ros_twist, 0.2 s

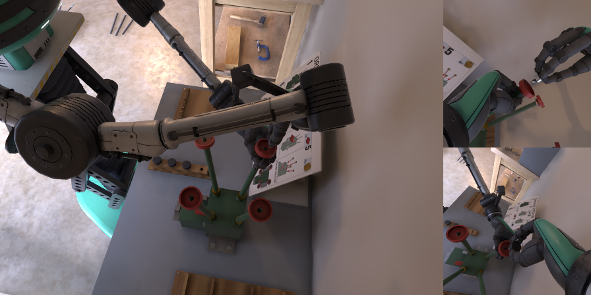R 572 -142 427, -14 -14 -98, 15 98 -16, 20, tips 14 29 124, 23 62 125, 6 65 125, -10 43 56, -22 42 51. L 556 -168 344, 2 -99 13, -99 0 14, 0, tips 16 -45 122, 24 -51 125, 5 -42 121, -10 -43 56, -22 -42 51. Base. Camera 511 -445 883, -7 49 -87, 99 17 2

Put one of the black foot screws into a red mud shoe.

right_twist: {linear: {x: 0.003, y: 0.005, z: -0.004}, angular: {x: 0.00, y: 0.00, z: 0.00}}
right_gripper: {position: 0.005}
right_thumb: {thumb_x: 0.000, thumb_y: 0.000, thumb_z: 0.000}
right_index: {index_x: 0.000, index_y: 0.000, index_z: 0.000}
right_middle: {middle_x: 0.000, middle_y: 0.000, middle_z: 0.000}
right_ring: {ring_x: 0.000, ring_y: 0.000, ring_z: 0.000}
right_little: {little_x: 0.000, little_y: 0.000, little_z: 0.000}
left_twist: {linear: {x: 0.000, y: 0.000, z: 0.000}, angular: {x: 0.00, y: 0.00, z: 0.00}}
left_gripper: {position: 0.000}
left_thumb: {thumb_x: 0.000, thumb_y: 0.000, thumb_z: 0.000}
left_index: {index_x: 0.000, index_y: 0.000, index_z: 0.000}
left_middle: {middle_x: 0.000, middle_y: 0.000, middle_z: 0.000}
left_ring: {ring_x: 0.000, ring_y: 0.000, ring_z: 0.000}
left_little: {little_x: 0.000, little_y: 0.000, little_z: 0.000}
cmd_vel: {linear: {x: 0.000, y: 0.000}, angular: {z: 0.00}}
